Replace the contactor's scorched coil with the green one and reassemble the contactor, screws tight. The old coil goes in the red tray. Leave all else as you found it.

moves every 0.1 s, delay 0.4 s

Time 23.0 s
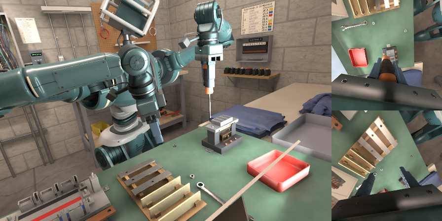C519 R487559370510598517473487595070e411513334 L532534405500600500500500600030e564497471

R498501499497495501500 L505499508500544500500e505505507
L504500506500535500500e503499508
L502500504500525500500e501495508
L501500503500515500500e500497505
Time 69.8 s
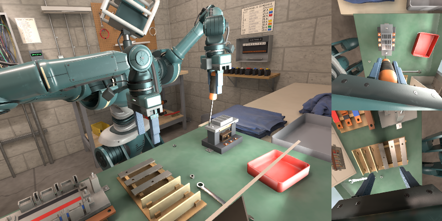C519 R482560368500600500441500581070e415511333 L540542413501600499526499403029e555475485

L496499493500556500500e507515490
L495499493500557500500e506514490
L494500495500557500500e505513491
L492500497500557500500e505513492
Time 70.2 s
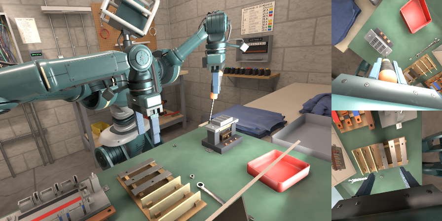C519 R482560368500600500441500581070e415511333 L540542409500600500444500417029e560482482

L492499498500557500500e504512493
L491499500500557500500e504511494
L491500502500557500500e505512496
L492500504500557500500e505511497
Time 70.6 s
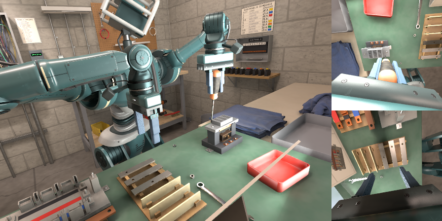C519 R482560368500600500441500581070e415511333 L537542407500600500401500490029e562488478

L493499505500556500500e505512498
L494499507500556500500e505511500
L496499508500557500500e505511501
L498499508500557500500e505511502
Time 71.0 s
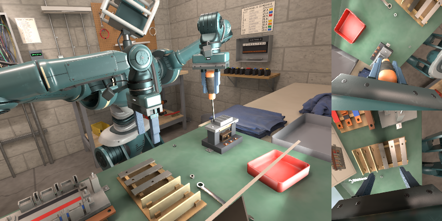C519 R482560368500600500441500581070e415510333 L534541408500600500428500570029e564493476

L499500508500557500500e506513503
L501500509500557500500e506512504
L503499509500556500500e506512504
L504499507500557500500e504504507
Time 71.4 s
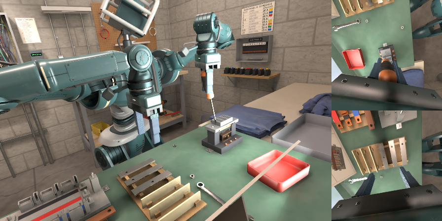C519 R482560368500600500441500581070e415511333 L532541411500600500507500600029e566498477

L505499505500553500500e502499508
L504499504500533500500e501500504
Le501500502
L500500500
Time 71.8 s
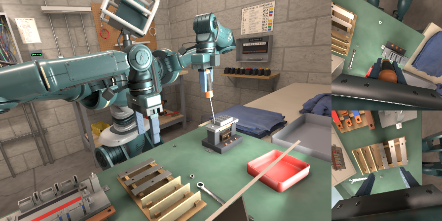C519 R482560368500600500441500581070e415510333 L533541414500600500581500559029e569502479

L499501500500500500500
L499501499
L500506498
L501512497
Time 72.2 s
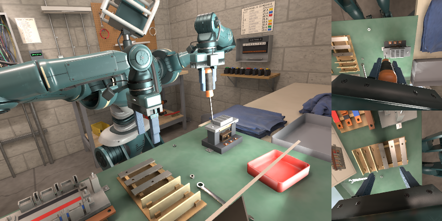C519 R482560368500600500441500581070e415510333 L534540416500600500594500533029e569502480

L501513498
L500509499500496500500
L498507497500476500500
L496507494501454500500e496492496
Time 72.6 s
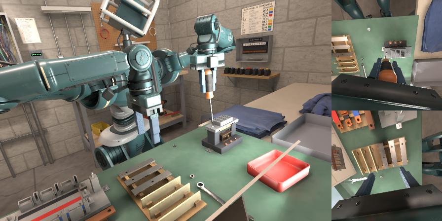C519 R482560368500600500441500581070e415510333 L534543415500600500594500533029e569504479

L497507492501444500500e495488497
L499507492501442499500e495490496
L502507493502442499500e494489495
L503507493502442499500e494488496
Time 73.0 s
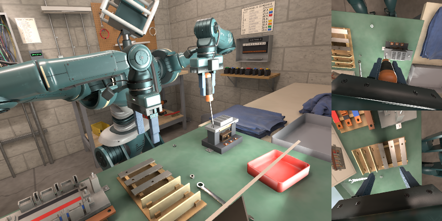C519 R482560368500600500441500581070e415511333 L532544413499600500577501563029e569502478

L504507493502442500500e494489495
L506506494503442500500e494490496
L507506496503441501500e494490497
L508506497502442501500e495490499
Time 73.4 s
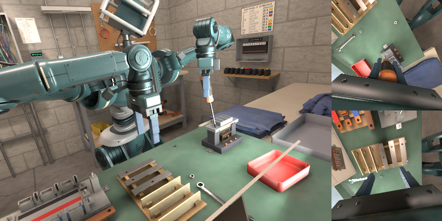C519 R482560368500600500441500581070e415511333 L531544409500600498501502600029e566496477

L508506499502442502500e496491501
L508506501502442502500e496491502
L508506502502442502500e496491503
L508506503501442502500e496490505
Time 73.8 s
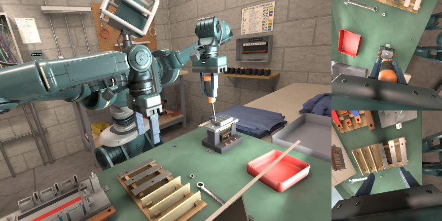C519 R482560368500600500441500581070e415510333 L534544406501600498424502565029e563491477

L507506505501442502500e496490506
L506506506501442502500e496490507
L504506507500442502500e495488508
L503506508499442502500e494487510
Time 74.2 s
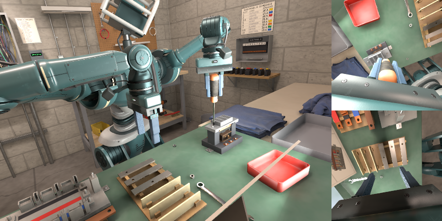C519 R482560368500600500441500581070e415511333 L538544406502600499401502484029e561486478

L501506508499442501500e493487509
L499505508499443501500e491486508
L497505507499442501500e489484508
L497505507499446501500e488484506
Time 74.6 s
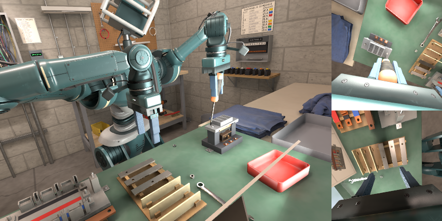C519 R482560368500600500441500581070e415511333 L541544410501600500450501414029e558479482

L498505504499466500500
hold
hold
hold
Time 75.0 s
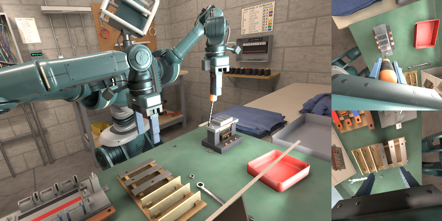C519 R482560368500600500441500581070e415511333 L540544413500600501522501403029e554474484

L500500499
L499494500
L499487500
L500484500500504500500
L500489500500524499500
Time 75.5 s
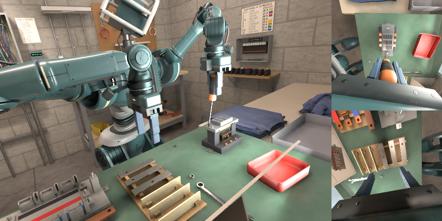C519 R482560368500600500441500581070e415510333 L540544414500600501540501409029e552471485

L499495499500545498500e509510499
L499498499500554498500e510512499
L499498499500557498500
L499498499499557498500e512514501
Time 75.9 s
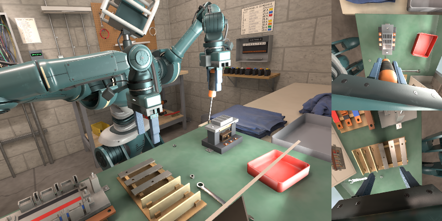C519 R482560368500600500441500581070e415510333 L539539414501600500533499406029e553471487

L499498498499557498500
L499499498498557498500
L498500498498557499500e512516503
L498500499498556499500
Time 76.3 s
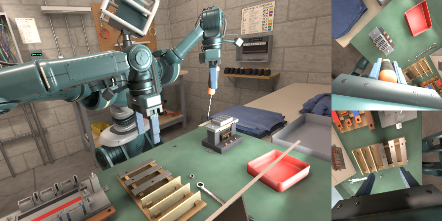C519 R482560368500600500441500581070e415511333 L539538413503600498453500412029e558477487

L497500499497556500500e511517501
L497501499497557500500
L497501500498557501500
L497500500498557501500e507517495
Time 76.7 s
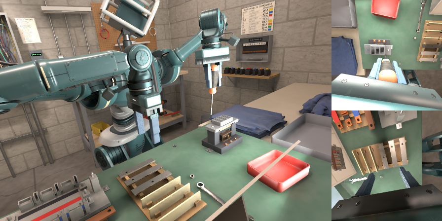C519 R482560368500600500441500581070e415511333 L538538412501600493402500479029e563485488

L498500500498556501500
L497500500499557502500
L497500501499557502500e502514486
L498500501499557502500
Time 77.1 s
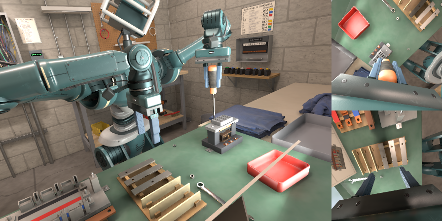C519 R482560368500600500441500581070e415511333 L537538412493599491421500561029e567493487

L498500502500557502500e498510483
L498500502501557502500e495501484
L499500501501557502500e492490487
L500500501501557502500e489481489
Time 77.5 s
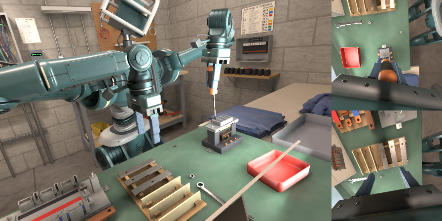C519 R482560368500600500441500581070e415511333 L536538412485599499496500600029e569500481

L500499501501553501500e487477492
L500499501501533501500e490483495
hold
L501500500
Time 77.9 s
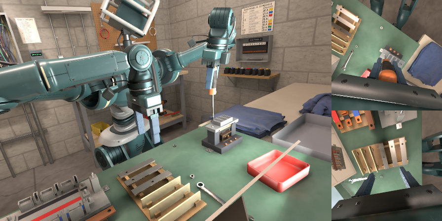C519 R482560368500600500441500581070e415510333 L535538413488598514574500567029e566497475

hold
hold
hold
L501503498499500499500
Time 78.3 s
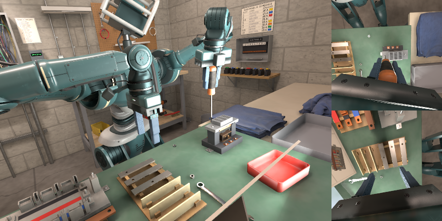C519 R482560368500600500441500581070e415511333 L535538413493598519594500533029e563493474

L502507496
L502508497
L501508498
L500508500
L500507500
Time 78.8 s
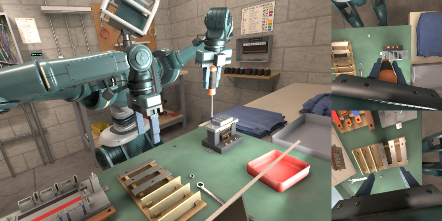C519 R482560368500600500441500581070e415511333 L536539413494598518594500533029e563493473

L500506500
L500506500
hold
hold
